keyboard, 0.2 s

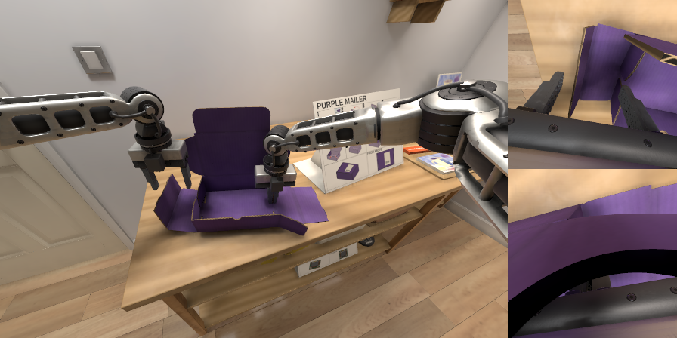R 58 409 368, 0 100 0, 100 0 7, 3. L -221 315 337, -2 100 -1, 100 2 8, 76. Base. Head -8 38. Camera 423, 0 62 79, 100 0 0

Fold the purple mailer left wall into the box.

R> z2 L> d4 f12 i1 l10 z16
